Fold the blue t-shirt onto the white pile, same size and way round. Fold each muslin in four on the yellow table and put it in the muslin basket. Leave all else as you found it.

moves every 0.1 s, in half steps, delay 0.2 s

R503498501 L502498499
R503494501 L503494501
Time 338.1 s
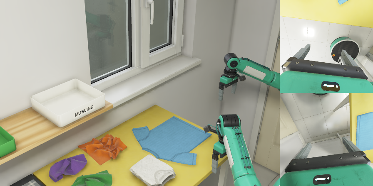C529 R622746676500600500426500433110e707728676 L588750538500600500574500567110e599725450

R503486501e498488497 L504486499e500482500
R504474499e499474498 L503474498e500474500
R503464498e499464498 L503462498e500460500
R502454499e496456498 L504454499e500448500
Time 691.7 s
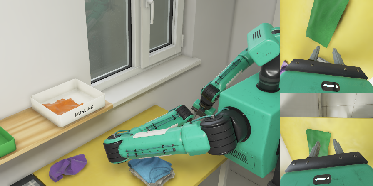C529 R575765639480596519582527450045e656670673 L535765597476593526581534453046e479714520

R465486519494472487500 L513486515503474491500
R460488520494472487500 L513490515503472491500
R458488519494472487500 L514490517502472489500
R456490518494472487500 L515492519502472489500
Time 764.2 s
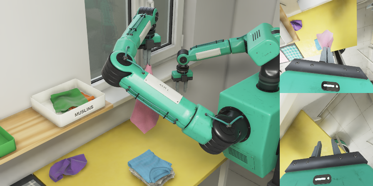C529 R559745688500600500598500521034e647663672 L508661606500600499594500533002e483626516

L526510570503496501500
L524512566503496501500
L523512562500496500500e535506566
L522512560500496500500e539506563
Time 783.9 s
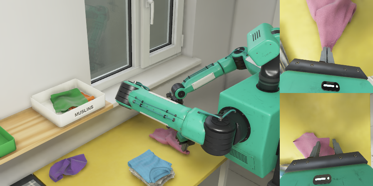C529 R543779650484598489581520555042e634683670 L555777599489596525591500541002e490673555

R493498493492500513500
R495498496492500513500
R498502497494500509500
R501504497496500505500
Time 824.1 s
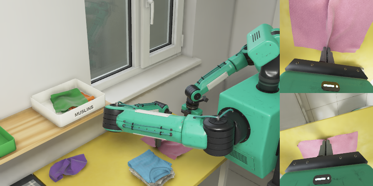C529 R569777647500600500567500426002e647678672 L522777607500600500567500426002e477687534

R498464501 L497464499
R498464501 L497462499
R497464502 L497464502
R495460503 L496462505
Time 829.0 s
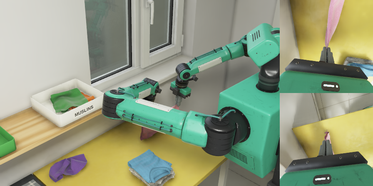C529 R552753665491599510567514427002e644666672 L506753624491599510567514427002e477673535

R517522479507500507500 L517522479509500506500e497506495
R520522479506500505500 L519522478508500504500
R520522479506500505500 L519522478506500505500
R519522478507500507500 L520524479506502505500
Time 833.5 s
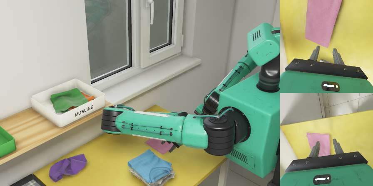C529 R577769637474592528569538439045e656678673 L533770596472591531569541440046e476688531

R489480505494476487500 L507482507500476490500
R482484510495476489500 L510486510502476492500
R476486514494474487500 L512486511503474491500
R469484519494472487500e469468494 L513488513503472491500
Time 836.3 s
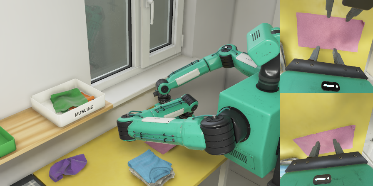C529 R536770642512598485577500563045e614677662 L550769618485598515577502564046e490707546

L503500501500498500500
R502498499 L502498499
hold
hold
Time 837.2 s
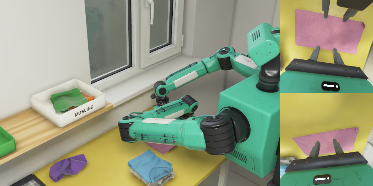C529 R535772640514598484574500567045e611680661 L550771619486598515574500567046e491709547

R499520498 L504520499
R502522499 L503524498
R502522499 L502522499
R502520499 L503520498
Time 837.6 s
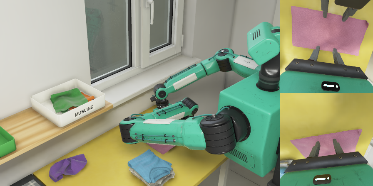C529 R534776640514598484574500567045e610682660 L551775619486598515574500567046e492711547

R500514500 L503516498
R499510498 L502512499
R501506497
hold
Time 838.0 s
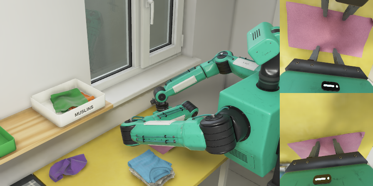C529 R534781641514598484574500567045e610685659 L551780619486598515574500567046e494713546

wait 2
R502500499 L502500499
R502502499 L502504499
R502504499 L502506499
R501504497 L501504497
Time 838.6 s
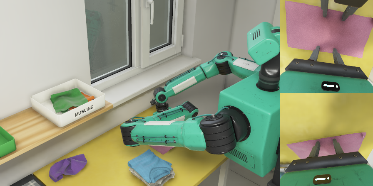C529 R534781641514598485574500567045e610686659 L551780619486598515574500567046e494714546

R501504497 L501504497
hold
hold
hold
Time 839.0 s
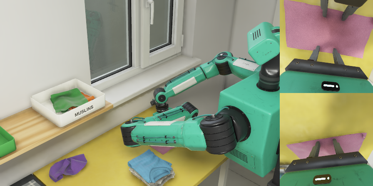C529 R534782641514598485574500567045e609686659 L551781619486598515574500567046e494714546

R502504499500500500497 L501504497500500500497
R502504499500500500496
hold
R502504499498500501497 L499504498498500501497
hold
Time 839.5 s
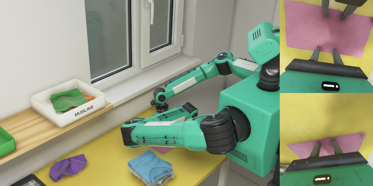C529 R534782641514598485574500567042e609686659 L551781619486598516574499567043e494714546

R502504499500500500497 L499504498498500501497
hold
R501504497500500500497 L499504498500500500497
hold
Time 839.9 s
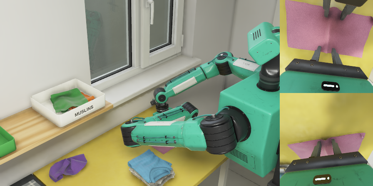C529 R534782641514598485574500567036e609686659 L551781620486598515574500567037e494714546

R502504496500500500497 L501504497498500501497
hold
R502504499500500500497 L499504498500500500497
hold
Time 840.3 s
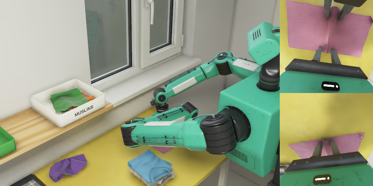C529 R534782641514598485574500567030e609686659 L551781620486598515574500567031e494714546

R503504498499500498497 L499504496498500501497
L501504497
R501504497500500500497 L499504498500500500497
hold
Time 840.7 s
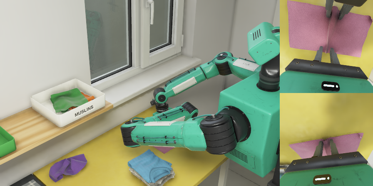C529 R534782641514598485574500567024e609686659 L551781619486598515574500567025e494714546

R503504498500500500497 L501504497499498503497
hold
R502504499500500500497 L501504497500500500497
hold
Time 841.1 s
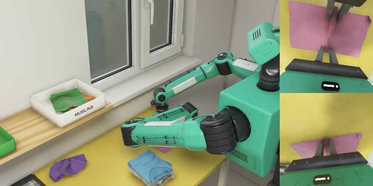C529 R534782641514598485574500567018e609686659 L551781620486598515574500567019e494715546

R502504496500500500497 L499504498500500500497
hold
R502504499499500498497 L499504498498500501497
hold
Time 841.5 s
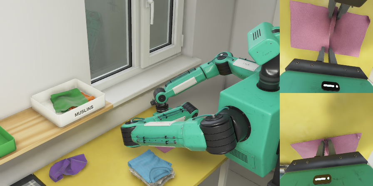C529 R534782640514598485574500567013e609686659 L551781620486598516574500567014e494715546

L501504497500500500497
hold
L501504497500500500497
hold
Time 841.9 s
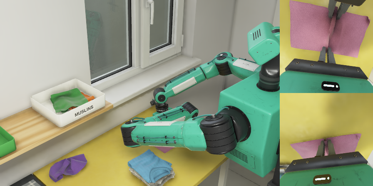C529 R534782641514598484574500567012e609686659 L551781620486598516574500567007e494715546

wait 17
R502504499500500500494
R502504499500500500494
R502504499500500500495
R503504498500500500495
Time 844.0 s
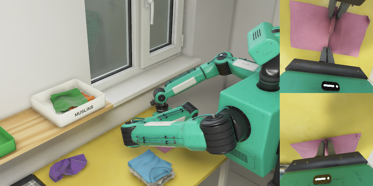C529 R534782641514598484574500567009e609686659 L551781620486598516574500567003e494715546

hold
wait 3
R502498499e493494497 L499498498
R502492499e497492499 L499492498
R501484497 L499484498e496488505
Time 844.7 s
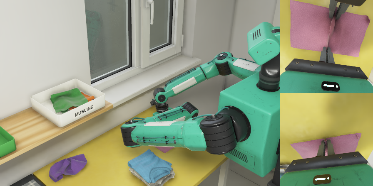C529 R534782641514598484574500567008e609686659 L551781620486598516574500567003e494715546

R502476499 L501478497
R502474499 L502476499
R501476497 L502474499
R499474498 L499472498
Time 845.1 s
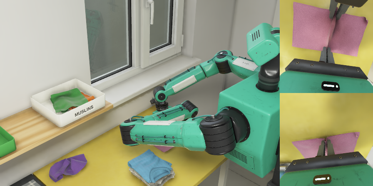C529 R534779641514598484574500567008e610684660 L551778619486598515574500567003e493713546

R499472498 L498472497
R499468498 L499472498
R499468498 L500470500
R499468498 L499468498
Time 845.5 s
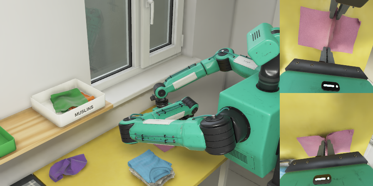C529 R534774641514598484574500567008e610681660 L550773619486598516574500567003e492710547

R499468498e497480499 L498466497e497494499
R498466497 L496466498e495482503
R497466495 L496468498e493476505
R495464496 L495466496e492476503
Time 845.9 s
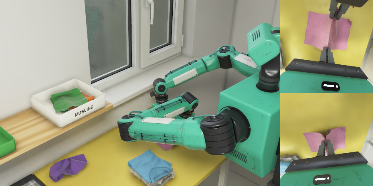C529 R533767641514598484574500567008e611677661 L550766619486598516574500567003e491708547

R494462495 L494464495
R493462490 L493462493
R490462490 L489462491
R489464491 L488466489
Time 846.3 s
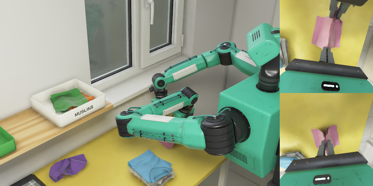C529 R532759640514598484574500567008e611673661 L549759619486598516574500567003e489703547

R489468491 L489468491
R488472489 L489470491
R488476489e486488490 L488476489
R487480487 L487482487498500501500
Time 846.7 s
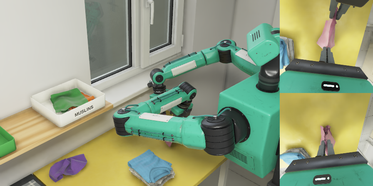C529 R530752638514598484574500567008e610669660 L546751617486598516574500567003e486699545

R487484487 L487484487
R485488489 L485488489
R485490489 L484490487
R485494486 L485492486
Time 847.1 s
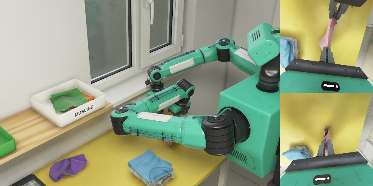C529 R526747636514598484574500567008e607667658 L543747615486598515574501567003e484697543

R485494486 L485494486
R487494487 L487496487
R489496491 L489496491
R494498495
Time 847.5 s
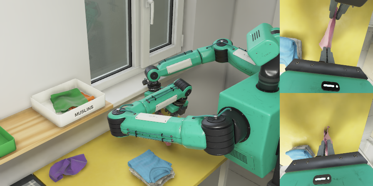C529 R523746634514598484574500567008e604667656 L539745612486598515574500567003e481696539

L501498497
hold
hold
hold
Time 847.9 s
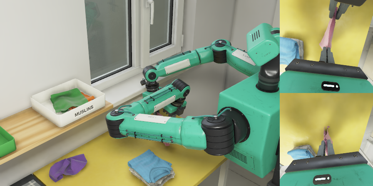C529 R521746632514598484574500567008e602667655 L538745611486598515574500567003e480696537

hold
hold
R503498501
hold
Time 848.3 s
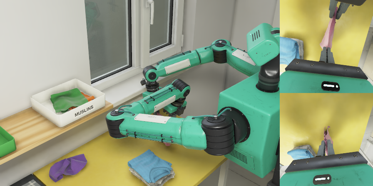C529 R521746632514598484574500567008e602667655 L538745611486598515574501567003e480696537

hold
hold
hold
hold
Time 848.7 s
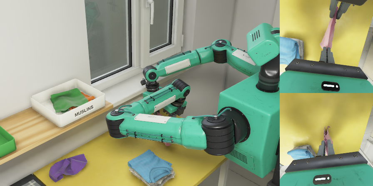C529 R521746633514598484574500567008e602667655 L538745611486598515574501567003e480696537

hold
R506502501499500503500 L504502502
R508508504 L508508504498500501500
R510512508497500502500e502506503 L509512506
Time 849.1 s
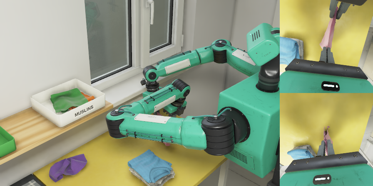C529 R521746633514598484574500567008e602667655 L538745611486598515574501567003e480696537

R510512508e508506504 L510512508498500504500
R511512509498500504500 L513514508498500504500
R512514511498500504500 L514514510498500504500
R513514513498500504500 L514516510498500504500
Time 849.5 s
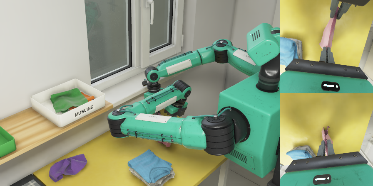C529 R522748634513598482574502567008e604668656 L539748613484598514574502567003e482697540

R515516514496500505500 L515516511496500505500
R516518516496500505500 L516518513495500503500e519500528
R517518518496500505500 L520518515497500502500
R519518516496500505500 L519518516496500505500
